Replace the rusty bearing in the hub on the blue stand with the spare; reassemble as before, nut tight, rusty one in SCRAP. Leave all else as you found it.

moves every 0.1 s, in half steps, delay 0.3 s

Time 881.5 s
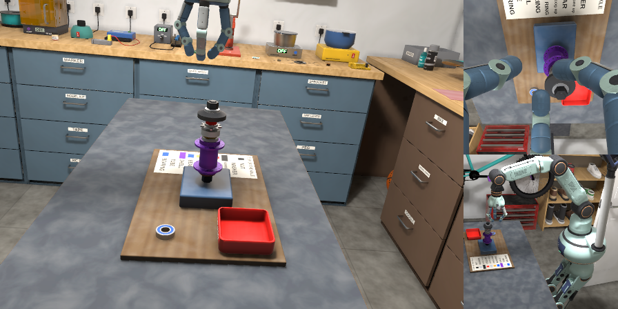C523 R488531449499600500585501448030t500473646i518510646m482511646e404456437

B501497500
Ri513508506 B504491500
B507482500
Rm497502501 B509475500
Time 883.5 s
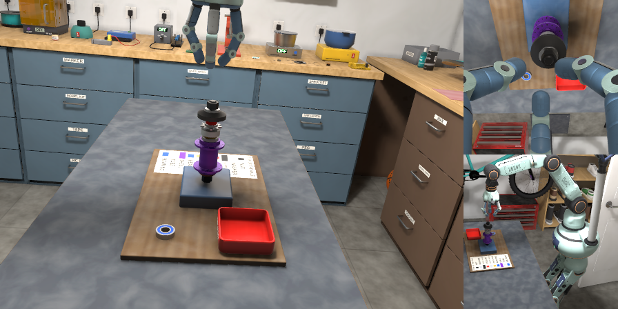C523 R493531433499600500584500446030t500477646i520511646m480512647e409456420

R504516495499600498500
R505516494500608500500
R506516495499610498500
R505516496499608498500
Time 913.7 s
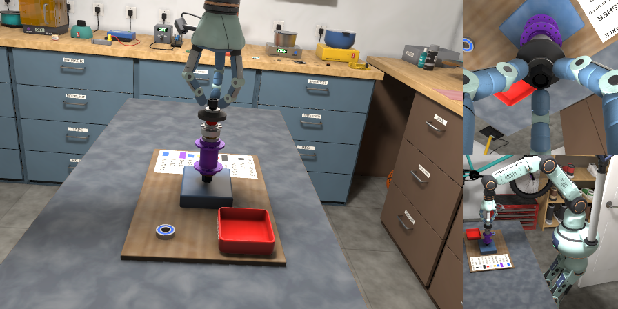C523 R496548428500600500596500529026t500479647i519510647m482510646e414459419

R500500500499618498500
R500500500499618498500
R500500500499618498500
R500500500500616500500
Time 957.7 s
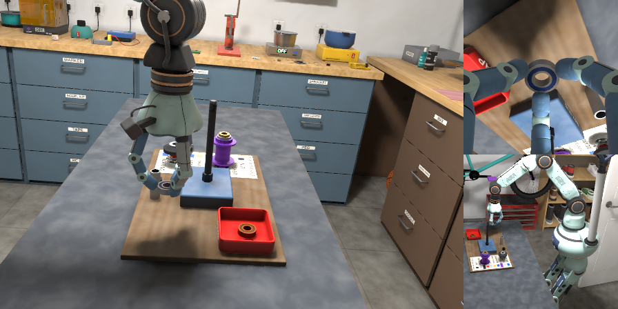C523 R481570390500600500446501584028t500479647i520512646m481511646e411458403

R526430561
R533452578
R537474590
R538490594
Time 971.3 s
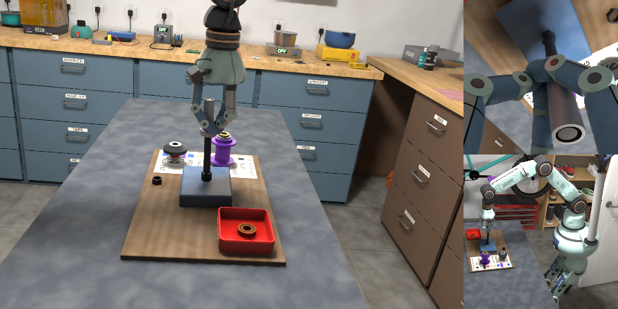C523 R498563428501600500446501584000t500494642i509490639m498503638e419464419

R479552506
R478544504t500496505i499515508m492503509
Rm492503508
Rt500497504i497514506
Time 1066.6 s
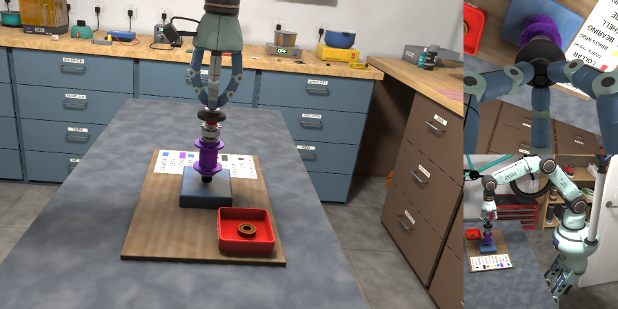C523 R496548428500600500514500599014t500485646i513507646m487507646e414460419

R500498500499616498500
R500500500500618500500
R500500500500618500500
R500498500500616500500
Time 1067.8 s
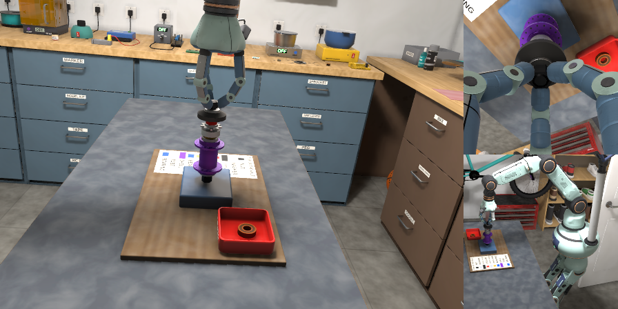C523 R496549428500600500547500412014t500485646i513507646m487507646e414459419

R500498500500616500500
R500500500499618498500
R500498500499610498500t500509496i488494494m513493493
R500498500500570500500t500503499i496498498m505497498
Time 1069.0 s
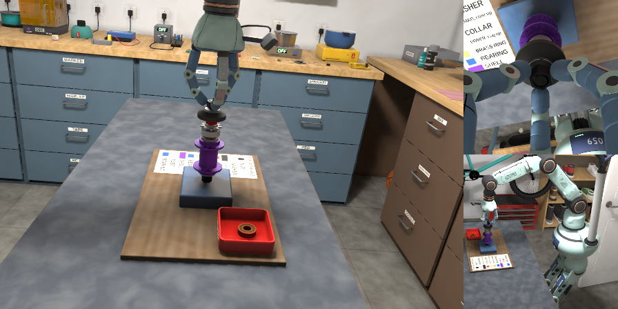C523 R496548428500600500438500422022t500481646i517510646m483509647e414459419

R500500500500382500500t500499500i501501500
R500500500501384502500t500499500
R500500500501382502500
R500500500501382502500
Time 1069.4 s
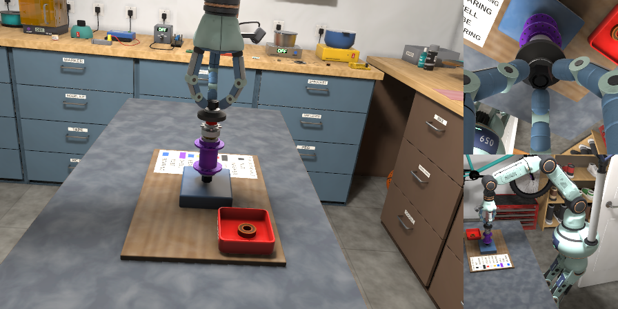C523 R496548428500600500520500402025t500480646i518510646m482510647e414459419

R500500500501382502500
R500500500503382500500
R500500500503384500500
R500500500500382500500
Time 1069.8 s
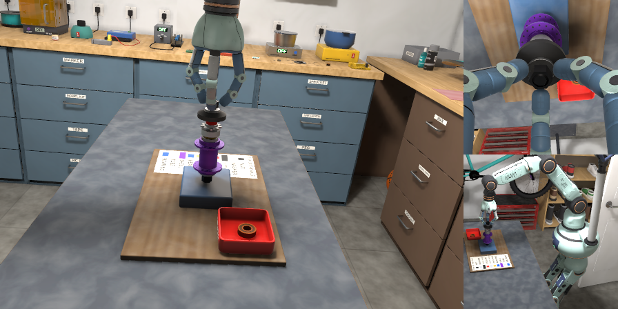C523 R496548428500600500588500452026t500479646i518511646m482510647e414459419

R500500500500382500500
R500500500500384500500
R500500500501382502500
R500500500501382502500
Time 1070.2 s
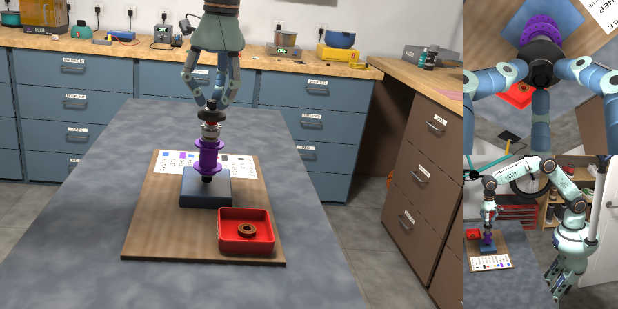C523 R496548428500600500593500537026t500479646i518511646m482510647e414459419

R500500500500384500500
R500500500500384500500
R500500500501382502500t500504500i496498500m505497499
R500500500501382502500
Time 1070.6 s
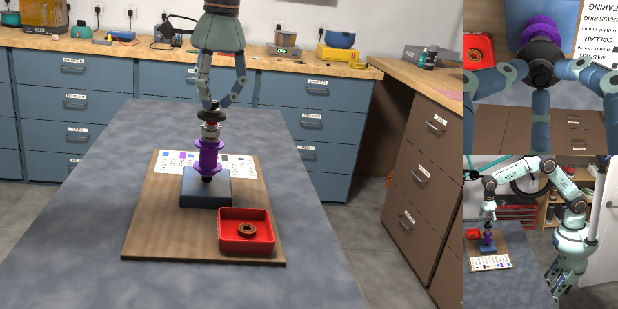C523 R496548428500600500532500595026t500479646i518511646m482510647e414460419

R500500500502392499500t500504500i496498500
R500500500502430499500t500504500i496497500m500501500
R499500498500474500500t500504500i496497500m499501500
Rt500499500i498498500
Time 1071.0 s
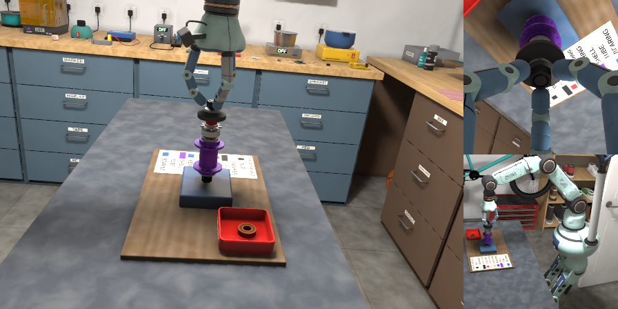C523 R496548428500600500458500591023t500481646i517510646m484509647e414460419

Rt500504498i495497497m507496497
R500500500500508500500t500509496i489493493m513492494
R501500502500548500500t500509496
R500500500500592500500i490494494m510494495
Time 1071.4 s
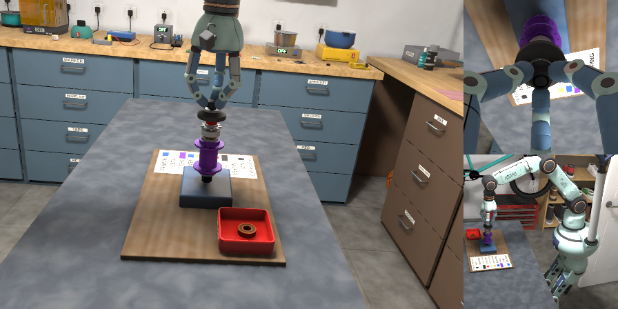C523 R496548428500600500424500565018t500484647i514508647m484509647e414459419

R500500500499612498500t500508496i489494494m510493495
R500500500497618500500t500510495i487494493m512492493
R500500500498618501500t500511494i486492491m513491492
R500500500500616500500i485492491m514491491
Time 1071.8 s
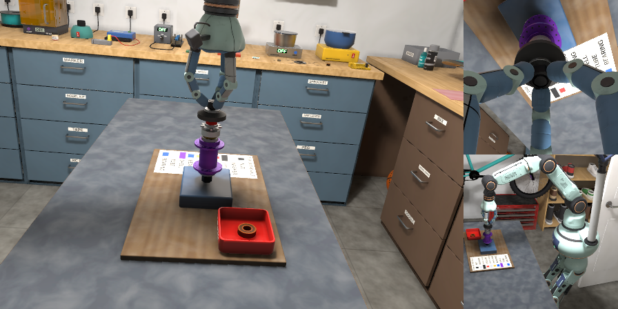C523 R496549428500600500451500587014t500485646i513507646m487508646e414459419

R500498500499616498500
R500498500499618498500m514491492
R500498500500616500500
R500498500500618500500
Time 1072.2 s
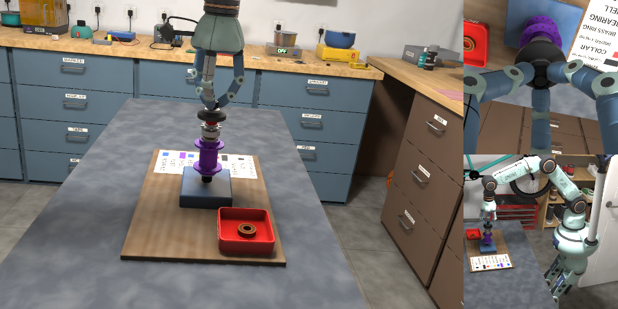C523 R496549428500600500535500594014t500485646i513507646m487508646e414460419

R500498500500618500500
R500498500499616498500
R500498500499616498500
R500498500500618500500
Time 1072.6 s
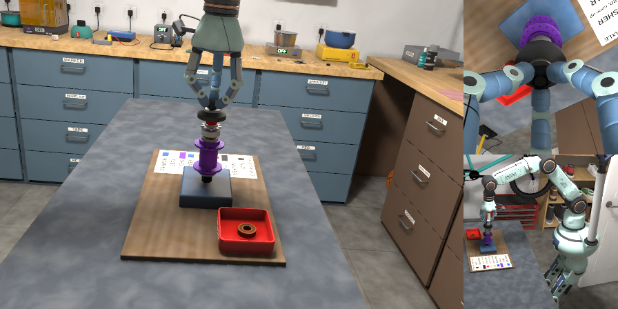C523 R496549428500600500594500533014t500485646i513507646m487508646e414460419

R500498500500616500500
R500498500497616500500
R500498500497616500500
R500498500499618498500
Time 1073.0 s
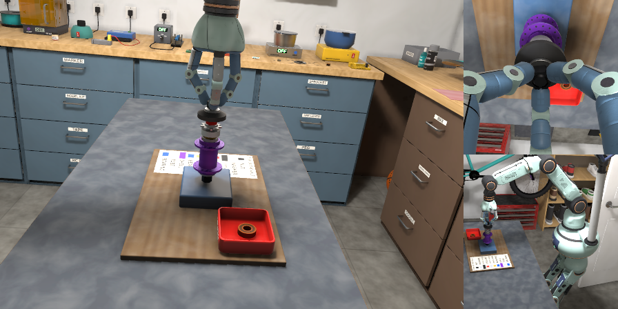C523 R496549428500600500586500449014t500485646i513507646m487508646e414460419

R499498498499618498500
R500498500500616500500
R500500500500616500500
R500498500499618498500
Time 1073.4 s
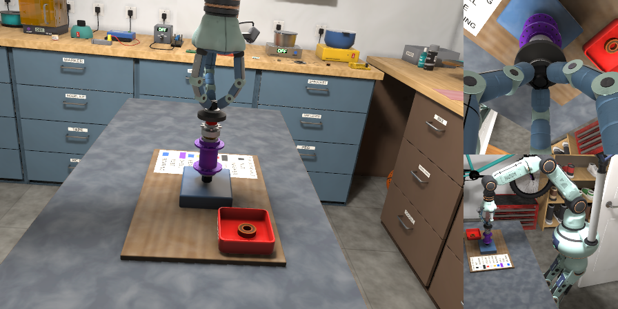C523 R496549428500600500516500401014t500485646i513507646m487508646e414460419

R500498500499618498500
R500498500499608498500t500509496i490493494m511493494
R500498500500572500500t500503499i496498498m504497498
R500498500500522500500t500499500i501501500m499500500
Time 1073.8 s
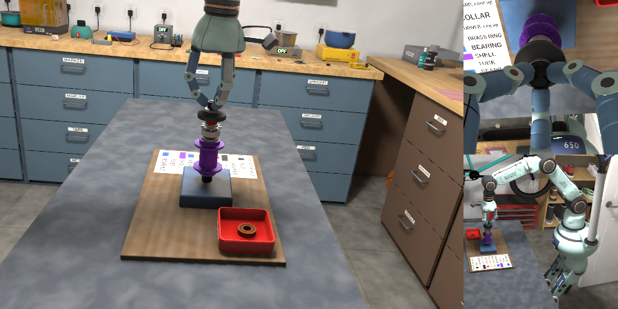C523 R496549428500600500435500424014t500485646i513507646m487508646e414460419

R500500500500458500500t500497500i502502500m497501500
R500500500500408500500t500496500i503502500m497502500
R500500500500388500500
R500500500500384500500t500499500m499501500
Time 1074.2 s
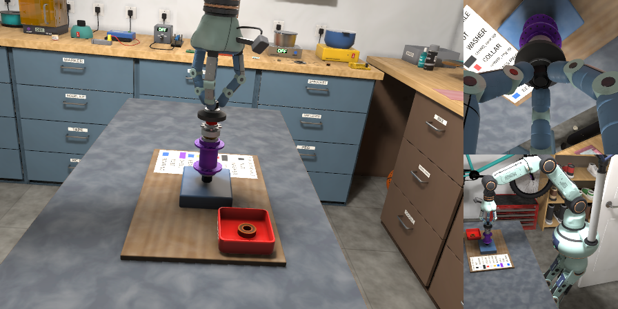C523 R496549428500600500406500466016t500484646i514508646m486508646e414459419

R500500500501382502500
R500500500501382502500t500499500i501500500m499500500
R500500500501384502500i502501500m499501500
R500500500500382500500m498501500
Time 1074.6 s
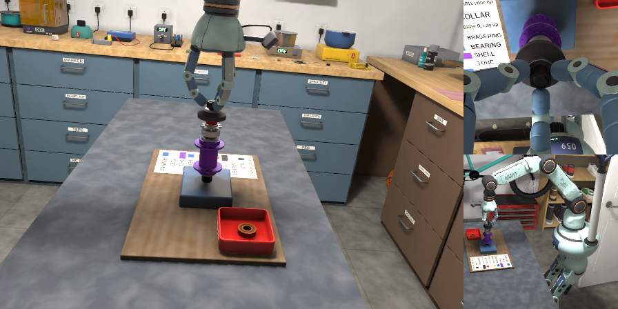C523 R496549428500600500455500411023t500480646i516510646m483510646e414459419

R500500500500384500500
R500500500501384502500t500499500
R500500500501382502500
R500500500503382500500
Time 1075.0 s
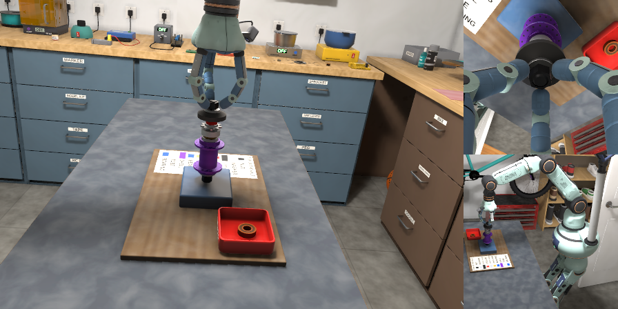C523 R496549428500600500540500408025t500480646i518510646m482510646e414460419

R500500500503382500500
R500500500501384502500
R500500500500384500500
R500500500500382500500
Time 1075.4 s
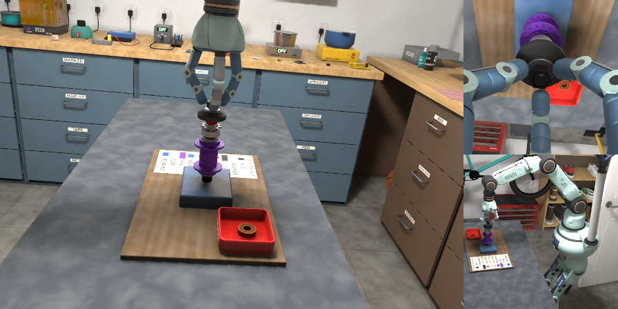C523 R496549428500600500596500472027t500479646i518511646m481511646e414459419

R500500500500382500500
R500500500501384502500
R500500500501384502500
R500500500500382500500
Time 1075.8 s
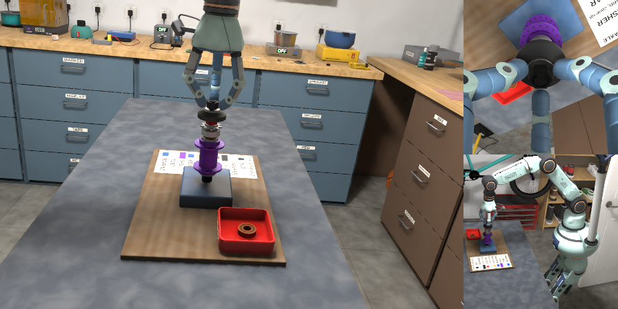C523 R496549428500600500583500556027t500479646i518511646m481511646e414459419

R500500500500382500500
R500500500501384502500t500504500i496498500m504498500
R500500500501382502500
R500500500502390499500
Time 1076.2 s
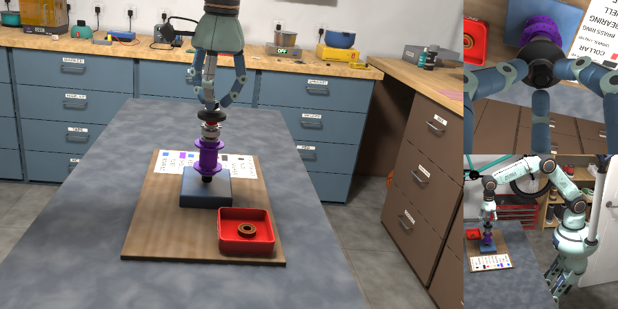C523 R496549428500600500511500599027t500479646i518511646m481511646e414460419

R500500500502430499500t500504500i496498500m504498500
R500500500500474500500i496497500m504498500
Rt500504500i496497500m504498500
Rt500502499i497498498m504498498
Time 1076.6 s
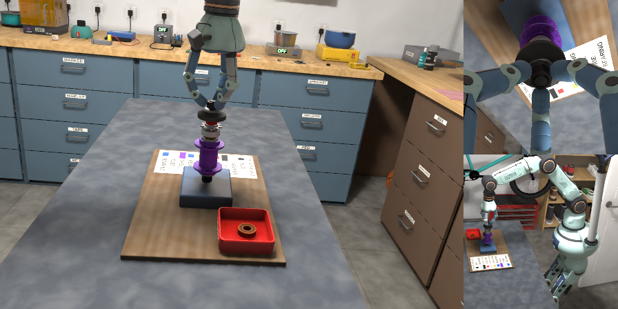C523 R496549428500600500433500574020t500482646i516509646m484509646e414460419

R500502500500508500500t500507496i490494494m510494494
R500502500500546500500t500513492i482490488m517490488
R500500500500586500500t500517491i478487485m521487485
R500500500500604500500
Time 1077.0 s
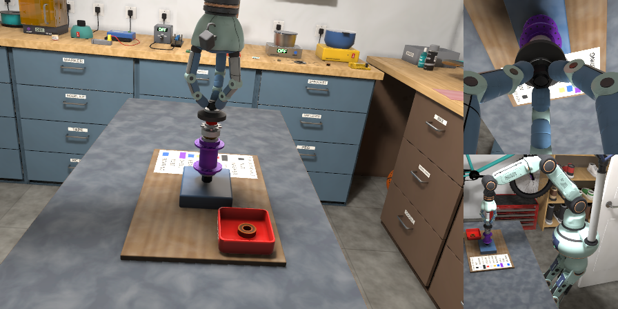C523 R496548428500600500425500566016t500484647i514508647m486508647e414459419

R500498500497610500500i479488486m520488487
R500498500497612500500
R500498500500610500500
R499498498500610500500
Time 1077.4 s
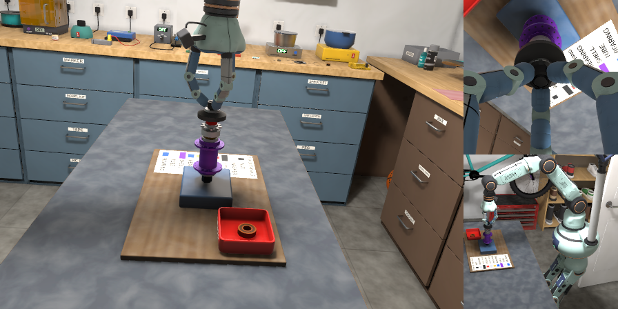C523 R496549428500600500458500591013t500485645i513507646m488507646e414460419

R499498498499610498500
R500498500499610498500
R500498500500610500500
R500498500500612500500
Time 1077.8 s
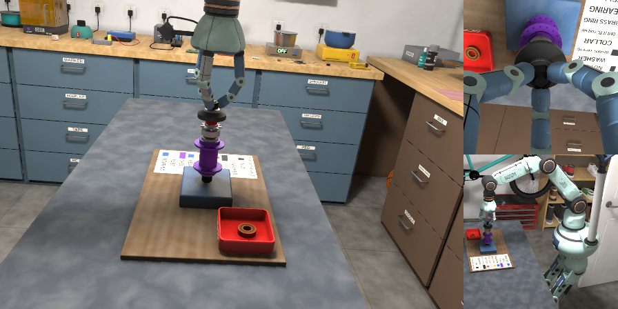C523 R496549428500600500548500588013t500485645i513508646m488507646e414460419

R500498500499610498500
R500498500499610498500
R500498500500608500500
R500498500500610500500
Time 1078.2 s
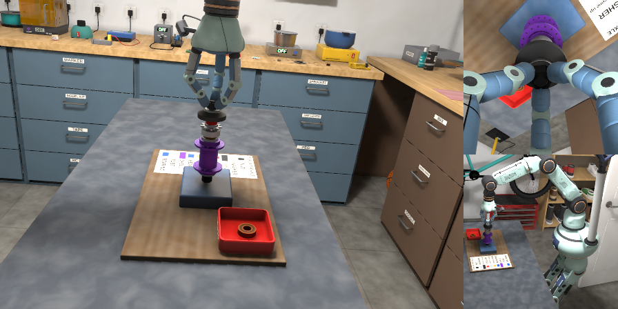C523 R496549428500600500597500525013t500485646i513507646m488507646e414460419

R500498500500610500500
R500498500499610498500
R500498500497610500500
R500498500498610501500
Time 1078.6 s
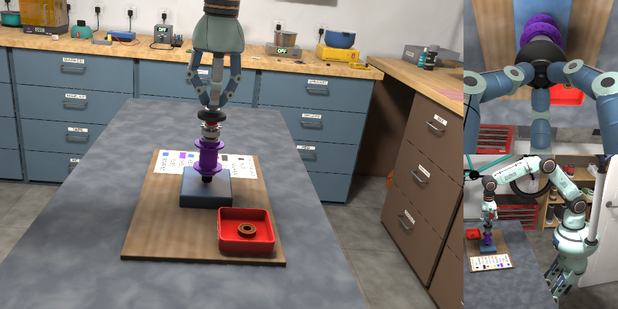C523 R496549428500600500585500447013t500485646i513507646m487507646e414460419

R500498500500610500500
R500498500499610498500
R500498500499608498500
R500498500499592498500
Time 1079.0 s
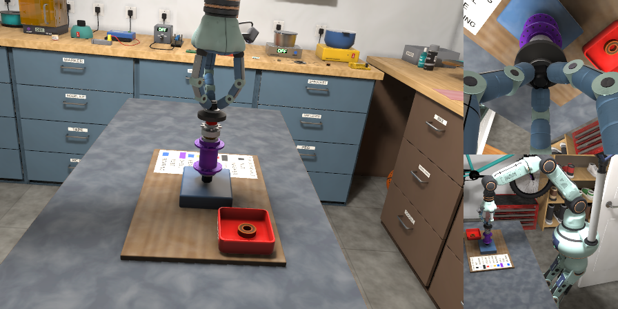C523 R496549428500600500519500402013t500485646i513508646m487507646e414460419

R500498500500576500500
R500498500500568500500
R502498499498566501500i477491486m518485487
R502498499498566501500
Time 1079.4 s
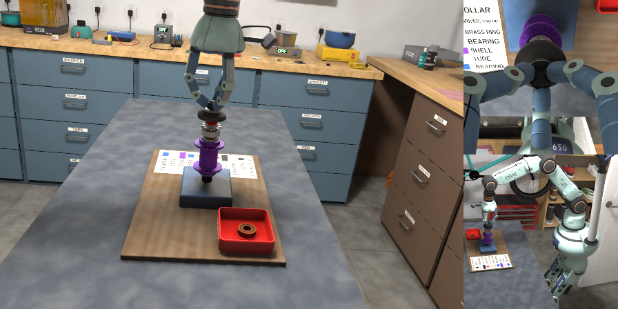C523 R496549428500600500446500416013t500485646i513507646m488508646e414459419

R500498497499562498500i475493486m516483487
R500498497499538498500
R499500498500514500500i474495485m514480487
R499500498
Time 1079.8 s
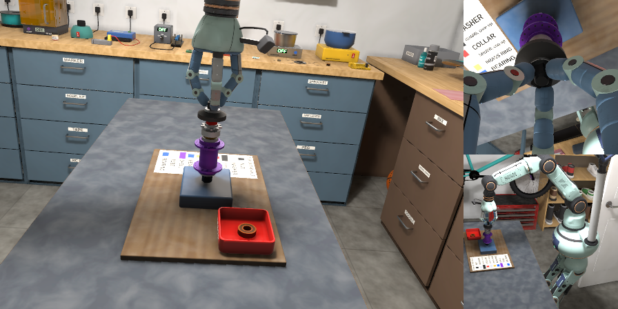C523 R496549428500600500412500452014t500485646i515505646m490510645e414460419

Rt501517491i474497486m513478487
Rt500513493i482494490m514486490
R498498501500490500500t500504498i495500498m505494497
R500498503500482500500t500499500i503501501m501501500
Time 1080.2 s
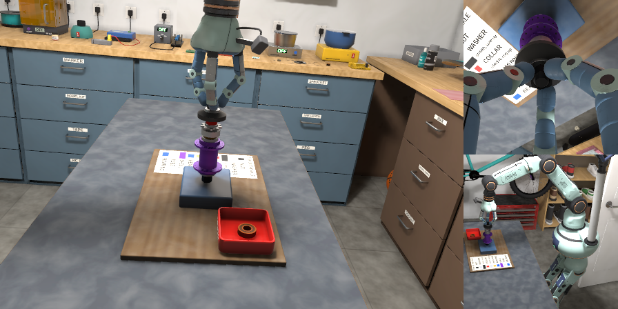C523 R496549428500600500405500467014t500485646i515504645m490512646e414459419

R500496503500482500500t500497500i504502501m499502500
R498492501500484500500t500499500i501500500m501500500
R500468500t500498500i502501500m499501500
R497442500t500491500i507506500m491503500
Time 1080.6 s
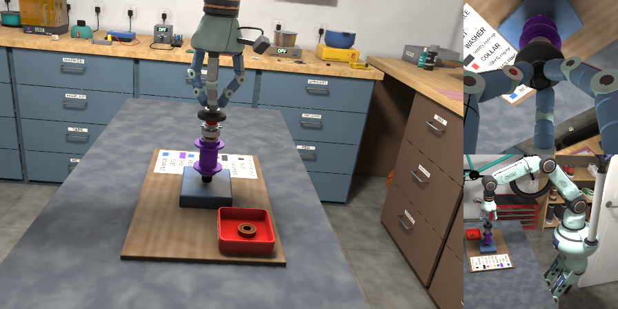C523 R496549428500600500408500461016t500483646i515504646m488512646e414459419

R486418498500498500500t500479500i518513500m479508500
R469406496498494501500t500469500i527519500m469513500
R441414495498488501500t500463500i532522500m464517500
R417430493500482500500t500460500i535522500m463519500
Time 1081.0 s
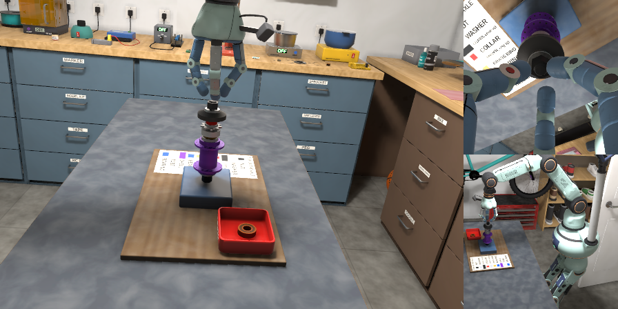C523 R496542428500600500411501455023t500480646i518506646m487514646e412458419

R403442491501480502500t500469501i530519500m469517500
R406450491501482502500t500482500i520512499m479511499
R424462492500484503500t500491499m490505499
R445474494500488503500
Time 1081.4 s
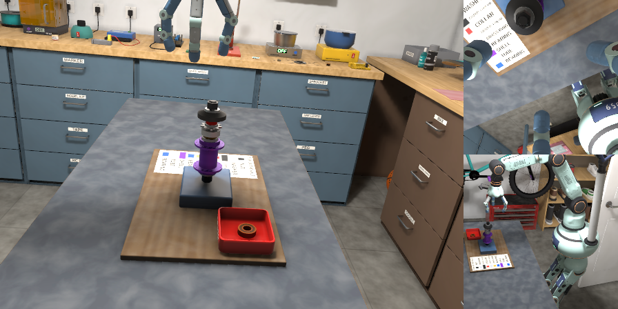C523 R484524427501600500415501447103t500439647i551529647m450530648e398448417

R472486496t500497499i501501500
R492496499
hold
hold
